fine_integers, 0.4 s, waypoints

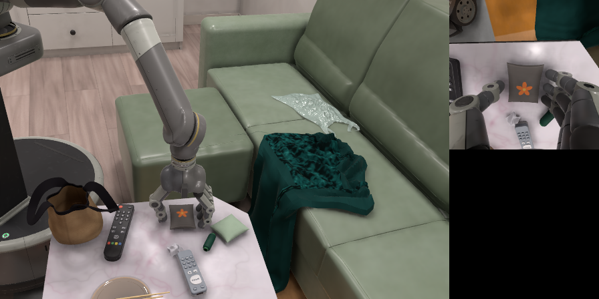R -14 -680 473, 0 0 -100, 55 -83 0, 78, tips 0 -52 176, 30 49 178, 0 49 178, -30 50 178. Camera -723 -1076 1303, 74 31 -60, 43 -90 8
-1365,-67986,47318,30057,9036,-19,7790,0,-5171,17601,3034,4948,17783,0,4949,17786,-3035,4955,17789

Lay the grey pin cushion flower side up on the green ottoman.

-1312,-67963,47127,30090,9040,-25,5777,0,-3973,17600,3034,3740,17780,0,3742,17783,-3034,3748,17787
